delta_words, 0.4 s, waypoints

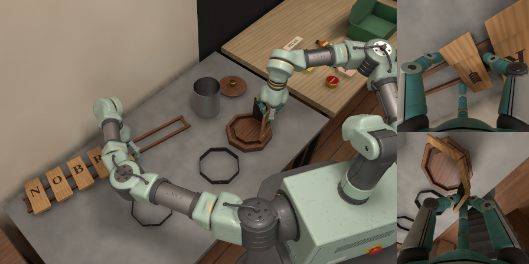R 213 966 801, -4 100 1, 81 3 -59, 4, tips 0 -14 146, 4 5 146, -7 5 143. L -312 1103 751, 2 100 -1, -83 1 -56, 84, tips 0 51 147, 43 -24 147, -43 -25 147. Base. Camera 1131, -3 80 60, 100 3 0

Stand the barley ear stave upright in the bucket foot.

R up 1 close 2t500518490i486485488m514490490 L right 0 cw 1 tipright 1 close 8t500486500i501500500m500500500 B500500500
